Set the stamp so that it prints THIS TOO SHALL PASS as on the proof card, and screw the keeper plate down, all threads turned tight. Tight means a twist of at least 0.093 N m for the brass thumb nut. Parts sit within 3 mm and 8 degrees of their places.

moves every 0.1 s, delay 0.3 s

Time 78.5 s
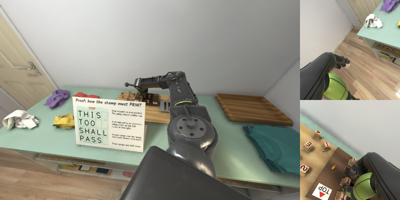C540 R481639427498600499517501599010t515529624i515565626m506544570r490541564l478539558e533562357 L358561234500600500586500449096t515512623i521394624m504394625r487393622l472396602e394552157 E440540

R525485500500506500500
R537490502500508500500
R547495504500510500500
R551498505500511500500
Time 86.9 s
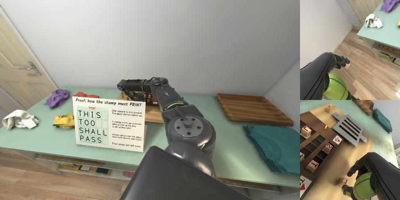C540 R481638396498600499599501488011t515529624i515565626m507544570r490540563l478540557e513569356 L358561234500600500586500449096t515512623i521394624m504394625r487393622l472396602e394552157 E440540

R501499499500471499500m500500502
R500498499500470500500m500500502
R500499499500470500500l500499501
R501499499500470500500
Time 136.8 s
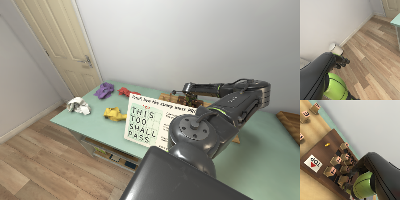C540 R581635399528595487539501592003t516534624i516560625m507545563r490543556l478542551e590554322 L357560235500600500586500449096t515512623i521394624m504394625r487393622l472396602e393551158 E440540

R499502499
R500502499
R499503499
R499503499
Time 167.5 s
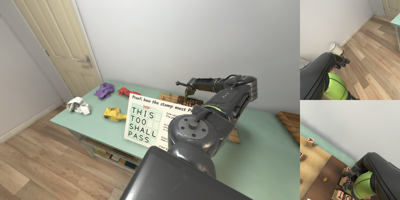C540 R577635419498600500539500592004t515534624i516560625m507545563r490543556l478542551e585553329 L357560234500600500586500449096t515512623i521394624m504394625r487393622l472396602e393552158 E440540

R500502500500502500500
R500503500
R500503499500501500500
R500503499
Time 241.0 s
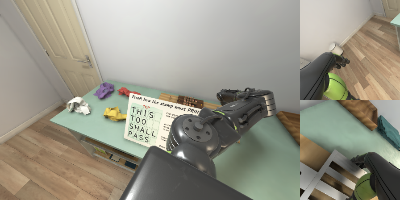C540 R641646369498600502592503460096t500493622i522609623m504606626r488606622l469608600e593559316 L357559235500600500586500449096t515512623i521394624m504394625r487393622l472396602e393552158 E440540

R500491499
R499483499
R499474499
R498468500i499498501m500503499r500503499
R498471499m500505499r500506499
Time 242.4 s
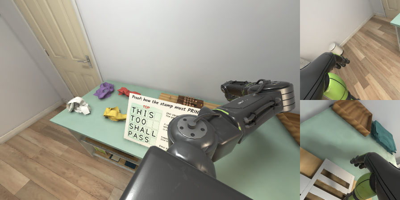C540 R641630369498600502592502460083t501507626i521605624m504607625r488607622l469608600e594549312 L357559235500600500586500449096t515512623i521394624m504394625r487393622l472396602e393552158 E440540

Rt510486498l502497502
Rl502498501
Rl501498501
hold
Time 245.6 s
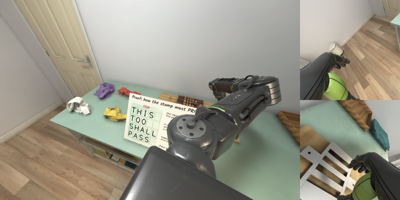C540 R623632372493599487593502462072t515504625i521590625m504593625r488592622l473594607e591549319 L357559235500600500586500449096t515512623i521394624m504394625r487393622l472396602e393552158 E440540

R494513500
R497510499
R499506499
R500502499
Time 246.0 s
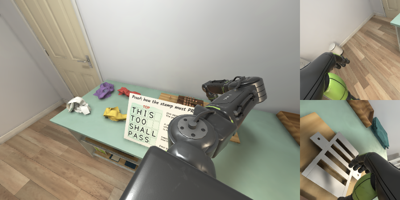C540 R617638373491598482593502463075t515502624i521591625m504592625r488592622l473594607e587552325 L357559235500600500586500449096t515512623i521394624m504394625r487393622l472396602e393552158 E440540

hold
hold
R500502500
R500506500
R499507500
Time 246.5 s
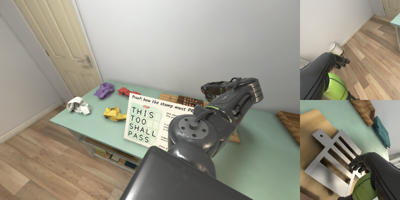C540 R616641373491598482593502463075t515502624i521591625m504592625r488592622l473594607e587554326 L357559235500600500586500449096t515512623i521394624m504394625r487393622l472396602e393552158 E440540

R500506499500501500500
R500504499
R500503499
hold
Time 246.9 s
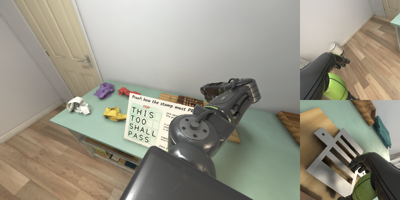C540 R616644373491598482593502463075t515502624i521591625m504592625r488592622l473594607e586555327 L357559235500600500586500449096t515512623i521394624m504394625r487393622l472396602e393552158 E440540

R499500499
hold
hold
R500500499499500501500t500507500i500494500m500494500r500494500l500491502
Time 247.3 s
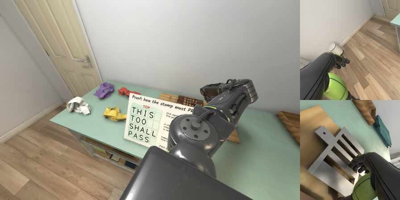C540 R616645373491598481592501462075t515502624i521591625m504592625r488592621l473594607e585556328 L357559235500600500586500449096t515512623i521394624m504394625r487393622l472396602e393552158 E440540

R500500499498500502500t500503500i500499500m500499500l500494502
Rt500510500i500496500m500498500r500493500
R499500500499500501500t500517500i500492500m500496500r500493500l500498500
Rt501522499i500489500m500493500
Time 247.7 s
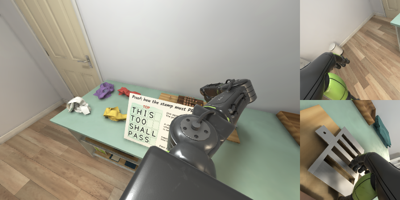C540 R617645373490597480593501462069t515505624i521588626m504589625r488591621l473589609e585557329 L358559235500600500586500449096t515512623i521394624m504394625r487393622l472396602e393552158 E440540

Ri500490500l500498500
Rt501520497i499488499m500493499l500498500
hold
hold
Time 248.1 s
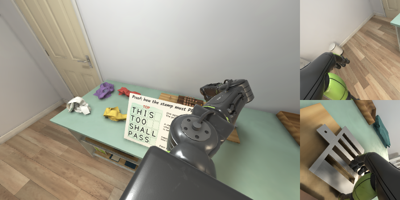C540 R616646373489597478593502462063t515510625i521587626m504588625r487585621l473585609e584558330 L358559235500600500586500449096t515512623i521394624m504394625r487393622l472396602e393552158 E440540

R500499499t501520498r500498501
R500498499
R500497499
R500495499
R500494498
R500495498
hold
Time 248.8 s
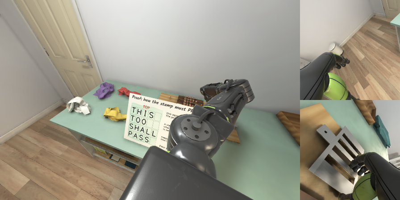C540 R616645373489597478593502462063t515509624i521587625m504587625r487584622l473584609e584557330 L357559235500600500586500449096t515512623i521394624m504394625r487393622l472396602e393552158 E440540

hold
hold
hold
hold
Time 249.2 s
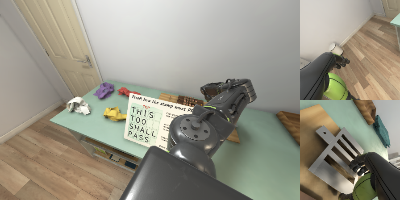C540 R616644373489597478592502462063t515509624i521587625m504587625r487583622l473584609e584556329 L357559234500600500586500449096t515512623i521394624m504394625r487393622l472396602e393552158 E440540

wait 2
R500498499t501524497i500486500m500492499
R500497499t502525497
R500495499
R500494499i500485499
R500493499
R500493499
R499494499
R499495499
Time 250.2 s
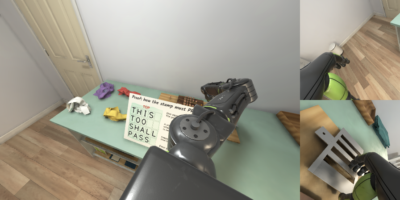C540 R616643373489597478592502462062t515510624i521587626m504588625r487583622l473584609e585555328 L357559234500600500586500449096t515512623i521394624m504394625r487393622l472396602e393552158 E440540

hold
Rt501524496i499483498m500492499r500497500l500498500
Rt501517497i499484499m500495500r500494500l500495500
Rt502511498i499486499m500498500
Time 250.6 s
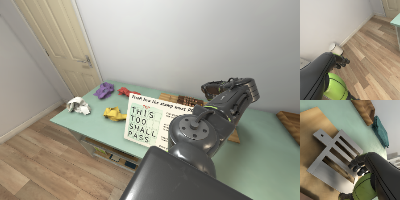C540 R616641373489597478592502462060t515511624i522587626m504585625r487583622l473584609e585555328 L357559234500600500586500449096t515512623i521394624m504394625r487393622l472396602e393552158 E440540

Rt502506500i499488500m500500501
Rt502503500i499489500m500502501
Rt501501500i499491500m500502501
R499499499m500502500
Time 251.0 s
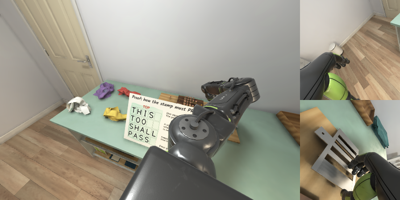C540 R616641373489597478592502462049t514518624i522587625m504577624r487578622l473579609e585555328 L357559235500600500586500449096t515512623i521394624m504394625r487393622l472396602e393552158 E440540

Rt501502500i499494500m500502500
Rt500502500
Rt500503500
Rt500506499i500494499
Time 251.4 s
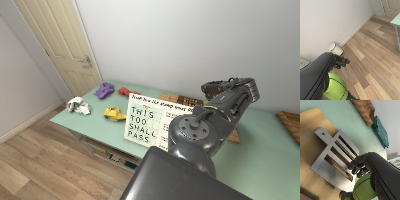C540 R616641373489597478592502462052t515515624i521585626m504579625r487577622l473579609e585555328 L357559235500600500586500449096t515512623i521394624m504394625r487393622l472396602e393552158 E440540

R499499500500500499500t500509499i500493499m500499500
R499500500499500497500
R499502500498500496500
R498503500498500495500t501506500i500493500
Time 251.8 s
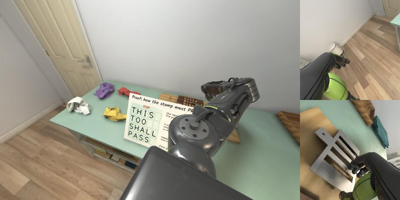C540 R616641373489597478592502462053t515514624i521584626m504580625r487577622l473579609e585555328 L357559235500600500586500449096t515512623i521394624m504394625r487393622l472396602e393552158 E440540

R498502500498500495500t501505500i500494500
R498501499499500496500t501504500m500501500
Rt500503500i500495500
R500498499500500499500
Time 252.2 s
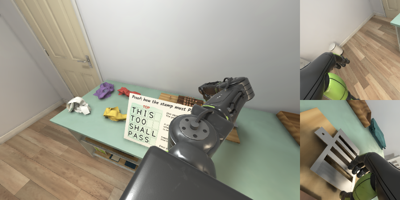C540 R616643373496597475592494462053t515514624i521585625m504579625r487577622l473579609e582556331 L357559235500600500586500449096t515512623i521394624m504394625r487393622l472396602e393552158 E440540

Rt500504500
Rt501506499i499495500
Rt501507499
Rt500503500i500497500
Rt500499500i500499500
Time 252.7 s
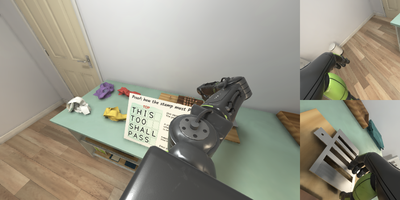C540 R616643373498597475592492462053t515514624i521585626m504580625r487577622l473579609e582556332 L357559235500600500586500449096t515512623i521394624m504394625r487393622l472396602e393552158 E440540

R500497499t500497500i500502500m500502500r500502500l500502500
R500496499t500495500i500504500m500505500r500505500l500505500
Rt500488500i500510500m500511500r500516500l500514499
R499498499i500505500r500514500
hold
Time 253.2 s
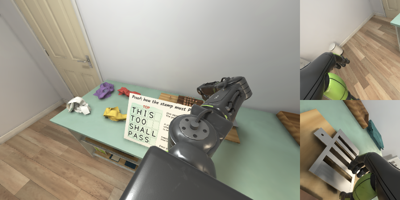C540 R616643373498597475592492462056t514512624i521585626m504581625r487578622l472580609e582556332 L357559235500600500586500449096t515512623i521394624m504394625r487393622l472396602e393552158 E440540

Rt501498500l500502499
hold
hold
R502498498498499503500
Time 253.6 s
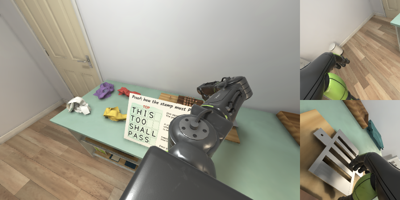C540 R616642373498597475592492462075t515501624i521591626m504591625r487593622l473591608e582555332 L357559235500600500586500449096t515512623i521394624m504394625r487393622l472396602e393552158 E440540

R504498498496499507500
R504498498495499509500
R504498498495499508500
R503500498497499505500
R501502499499499502500
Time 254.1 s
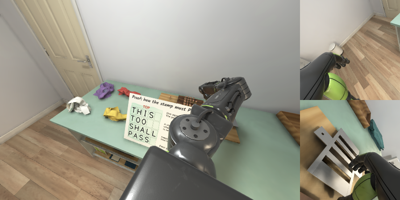C540 R617642373492595471593497463075t515502625i521591626m504591625r487593622l473591609e582556332 L357559235500600500586500449096t515512623i521394624m504394625r487393622l472396602e393552158 E440540

R500504499
R500505499500500500500
R500505499
R499504499
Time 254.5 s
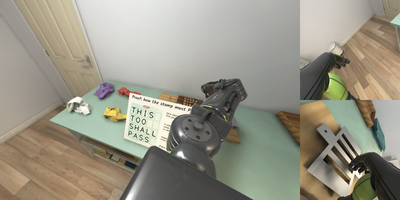C540 R618643373486593467594502465075t515502625i521591626m504591625r487593622l473591609e581559333 L357559235500600500586500449096t515512623i521394624m504394625r487393622l472396602e393552158 E440540

R500502499
R500501499
hold
hold
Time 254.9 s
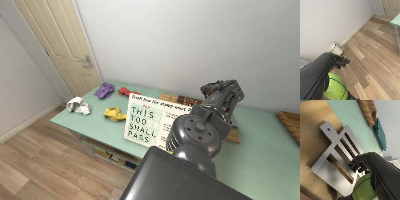C540 R617646373486593467594502465075t515502625i521591626m504591625r487593622l473591609e580561334 L357559235500600500586500449096t515512623i521394624m504394625r487393622l472396602e393552158 E440540

Rt500505500i500496500m500494501r500495500l500495501
Rt500512500i500490500m500488501r500489500l500495501
R500499499i500489500m500489500r500489500l499497500
Rt500501500i500502500m500501499r500497500l499502499
Rt500511500i499500500m500500499
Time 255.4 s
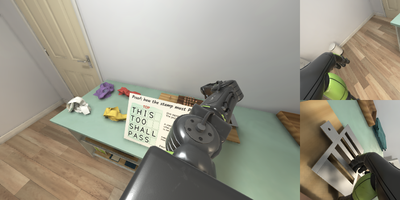C540 R618646373486593467594502465066t515506625i521587626m504586626r487588622l473584610e579561334 L357559235500600500586500449096t515512623i521394624m504394625r487393622l472396602e393552158 E440540

Rt501522499i499495500m500497499l499504498
Rt501525497i500489499m500493499l499504498
Rt501524497i500485499m500488499r500499500l499502498
R500499498t501524496i500484498m500487498r500495500l499499498
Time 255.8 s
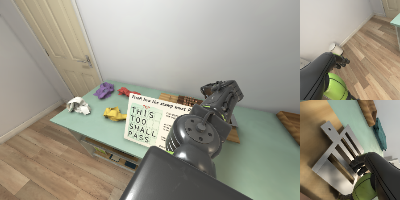C540 R618646373486593467594502465064t515508625i521587626m504588625r487584622l473583611e579561334 L357559235500600500586500449096t515512623i521394624m504394625r487393622l472396602e393552158 E440540

hold
R500499499i499485499
hold
hold
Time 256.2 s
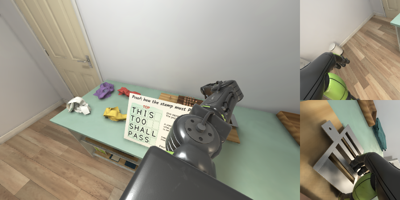C540 R618646372486593467594502465061t516509625i521584625m504586625r487582622l472582609e579561334 L357559235500600500586500449096t515512623i521394624m504394625r487393622l472396602e393552158 E440540

R500499499
hold
R500498499t500526496i500487499m501489499r501498500
R500496499
R500495499
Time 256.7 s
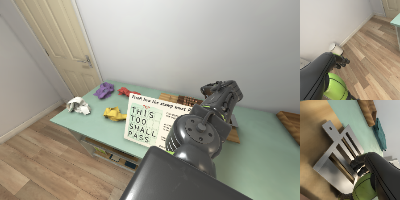C540 R618646372486593466594502465061t516509624i521584625m503586625r487582622l472582609e579561334 L357559235500600500586500449096t515512623i521394624m504394625r487393622l472396602e393552158 E440540

R499494499
R499494499
R498496500t499518498i499486499m500488499r501497500
Rt500513498i499487499
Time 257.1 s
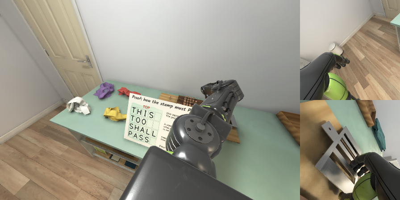C540 R618644372487593466594501465054t516515624i521584625m504586625r487581621l472582609e580560334 L357559235500600500586500449096t515512623i521394624m504394625r487393622l472396602e393552158 E440540

Rt500511499i499488499m500489498
R499499499t500511499i500489499m500490498
Rt499510499i500490499
Rt499508500i500493500m500493499r500499500
Rt500503500i499498500m500498500
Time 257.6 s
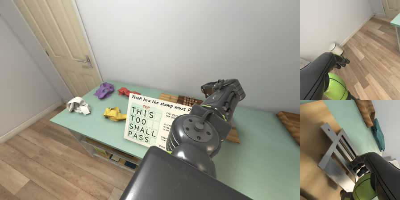C540 R618643373486593466594501465053t515516624i521583625m504585625r487580621l472582609e580559334 L357559235500600500586500449096t515512623i521394624m504394625r487393622l472396602e393552158 E440540

Rt501500500i500501500m500501500r500501500l500501500
Rt500499500i500503500m500503500r500504500l500504500
R500499499t500497500i500505500m500505500r500506500
Rt499488500i500509500m500509500r500512500l500511499
Rt499487500m500506500r500509500
Rt499488500i500503500m500501500
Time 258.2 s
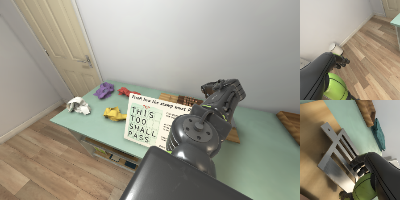C540 R618644373486593467594502465059t516513624i521586625m504588625r487584621l472585609e580559334 L357559235500600500586500449096t515512623i521394624m504394625r487393622l472396602e393552158 E440540

Rt500497500i500499500m500497500r500501500
Rt500501500i500498500l500499500
Rm500499500
R500500499t500502500
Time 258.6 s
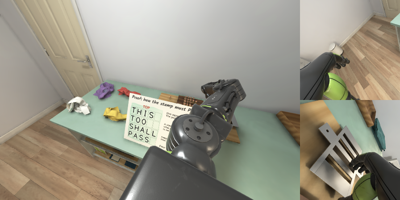C540 R618644373486593467594502465079t515499624i521593625m504593625r487592621l472594607e580559334 L357559235500600500586500449096t515512623i521394624m504394625r487393622l472396602e393552158 E440540

Rl501498501
R499501499
R499501499
R499501499l500501500
R500500499l500502499
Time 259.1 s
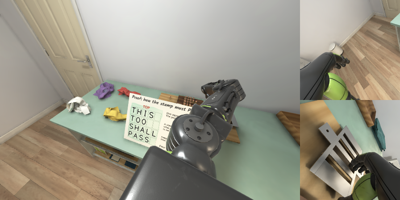C540 R618644373486593467594502465075t515502624i521592625m504591625r487592621l472593608e580560334 L357559235500600500586500449096t515512623i521394624m504394625r487393622l472396602e393552158 E440540

hold
hold
hold
R500500498500500502500
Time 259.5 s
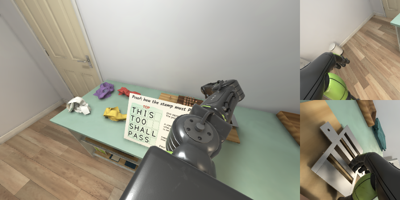C540 R618645373486593467594502465074t515502624i521592625m504591625r487592621l473593608e580560334 L357559235500600500586500449096t515512623i521394624m504394625r487393622l472396602e393552158 E440540

R500501497501500503500l499504499
hold
R501500498500500501500
hold
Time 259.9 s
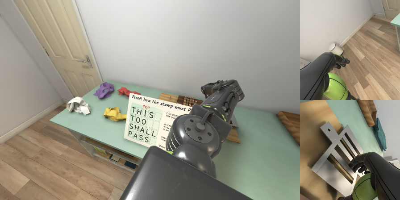C540 R618645372484593467593504465074t515502624i521592625m504591625r487592621l474590609e580561333 L357559235500600500586500449096t515512623i521394624m504394625r487393622l472396602e393552158 E440540

hold
Rt500507500i500494500m500494500r501494500l500495501
Rt500504500i500499500m500499500r501493500
Rt500511500i500495500m500497499r500493500l500495501
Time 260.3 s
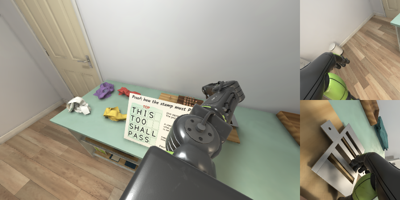C540 R618646372483593467593505465074t515502624i521591625m504591625r487592621l473593608e580561334 L357559235500600500586500449096t515512623i521394624m504394625r487393622l472396602e393552158 E440540

Rt501518499i500492500m500496499l499499499
Rt501524498i499488500m500494499l499502499
Rt501521498m500493500l499503498
Rt501523497i499486499m500489499r500496500l499500498
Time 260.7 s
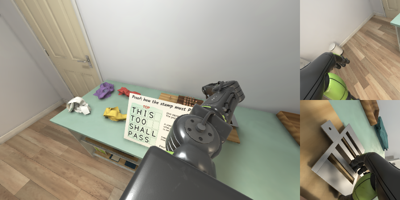C540 R618646372483593467593505465066t515507624i521588625m504589625r488586621l474584611e580561333 L357559235500600500586500449096t515512623i521394624m504394625r487393622l472396602e393552158 E440540

Rt502522497
hold
R500498498t502523497r500499500
hold
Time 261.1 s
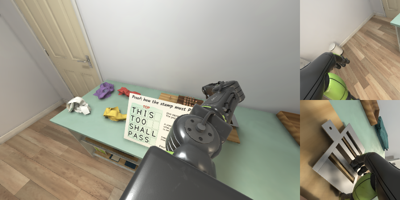C540 R618646372482593467593505465062t515511624i521587625m504588625r487582621l473582611e580561333 L357559235500600500586500449096t515512623i521394624m504394625r487393622l472396602e393552158 E440540

R500498499
R500497499
R500495499
R500493499
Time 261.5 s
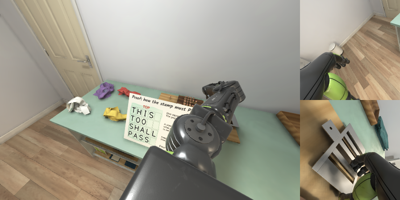C540 R618646372482593467593505465062t515510624i521586625m504588625r487581621l472582609e580561333 L357559234500600500586500449096t515512623i521394624m504394625r487393622l472396602e393552158 E440540

R499493499
R499493499
R500495499
R500497499
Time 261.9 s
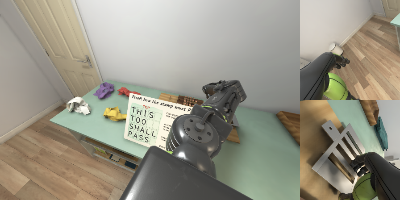C540 R618644372482593467593505465062t515510624i521586625m504588625r487581621l472582609e581560333 L357559234500600500586500449096t515512623i521394624m504394625r487393622l472396602e393552158 E440540

Rt500523496
hold
R499497499
R499491499
R499483499
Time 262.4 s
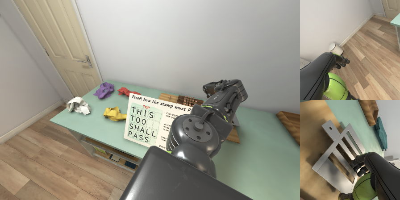C540 R618643372482593467593505465062t515510624i521586625m504588625r487581621l472582609e581559332 L357559234500600500586500449096t515512623i521394624m504394625r487393622l472396602e393552158 E440540

R498477500501498500500
R495476501500494500500
R491480504500489500500
R487485507500484500500
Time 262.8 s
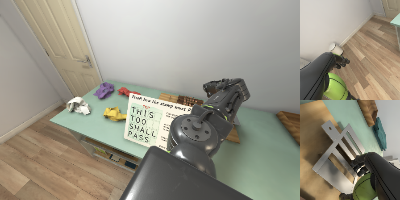C540 R618640372482593467593505465062t514510624i521586625m504588625r487581621l472582609e582557331 L357559234500600500586500449096t515512623i521394624m504394625r487393622l472396602e393552158 E440540

R486490509500482499500
R485494509500482499500
R485497508500482500500
R486498508500482500500
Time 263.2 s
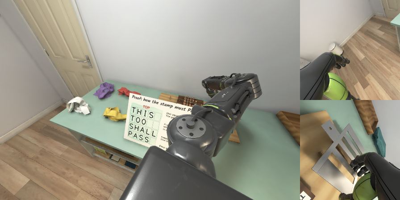C540 R615631374488593465598506481062t514510624i521586625m504588625r487581621l472582609e585550328 L357559234500600500586500449096t515512623i521394624m504394625r487393622l472396602e393552158 E440540

R486499509500482500500
R485499508500482500500
R485499508501482500500
R486498508501482500500
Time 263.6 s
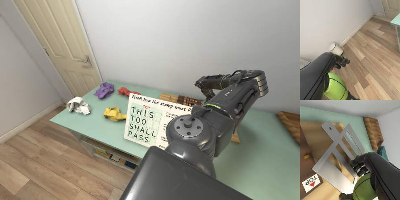C540 R609630378499593463599505509062t514510624i521586625m504588625r487581621l472582609e586546326 L357559235500600500586500449096t515512623i521394624m504394625r487393622l472396602e393552158 E440540

R486498508500481500500e503498495
R485499508500481500500
R485499508501482500500
R486498507501482500500
